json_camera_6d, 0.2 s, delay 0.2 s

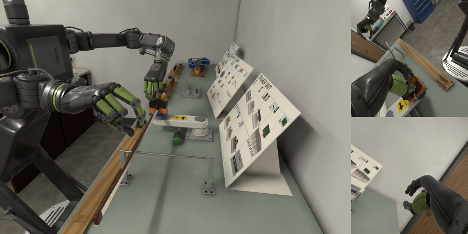R -84 17 436, 69 71 13, 67 -57 -46, 20, tips 15 29 124, 23 64 125, 7 65 125, -10 40 66, -22 39 59. L -97 -88 905, -1 91 42, 37 -39 85, 16, tips 15 -31 124, 23 -63 125, 5 -62 125, -10 -43 56, -22 -42 50. Base. Camera 470, 1 -91 -42
{"right": {"position": [-0.084, 0.017, 0.436], "rotation": [0.254, -0.409, 0.877, 0.675, -0.574, -0.463], "gripper": 0.020, "thumb": [0.015, 0.029, 0.124], "index": [0.023, 0.064, 0.125], "middle": [0.007, 0.065, 0.125], "ring": [-0.010, 0.040, 0.066], "little": [-0.022, 0.039, 0.059]}, "left": {"position": [-0.097, -0.088, 0.905], "rotation": [-0.931, -0.164, 0.327, 0.366, -0.387, 0.846], "gripper": 0.016, "thumb": [0.015, -0.031, 0.124], "index": [0.023, -0.063, 0.125], "middle": [0.005, -0.062, 0.125], "ring": [-0.010, -0.043, 0.056], "little": [-0.022, -0.042, 0.050]}, "base": [0.000, 0.000, 0.000]}

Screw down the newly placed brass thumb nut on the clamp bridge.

{"right": {"position": [-0.084, 0.018, 0.435], "rotation": [0.253, -0.408, 0.877, 0.675, -0.575, -0.463], "gripper": 0.020, "thumb": [0.015, 0.029, 0.124], "index": [0.023, 0.063, 0.125], "middle": [0.007, 0.065, 0.125], "ring": [-0.010, 0.040, 0.066], "little": [-0.022, 0.039, 0.059]}, "left": {"position": [-0.097, -0.088, 0.904], "rotation": [-0.485, -0.372, 0.791, 0.874, -0.189, 0.447], "gripper": 0.019, "thumb": [0.015, -0.029, 0.124], "index": [0.023, -0.065, 0.125], "middle": [0.005, -0.064, 0.125], "ring": [-0.010, -0.044, 0.056], "little": [-0.022, -0.042, 0.050]}, "base": [0.000, 0.000, 0.000]}
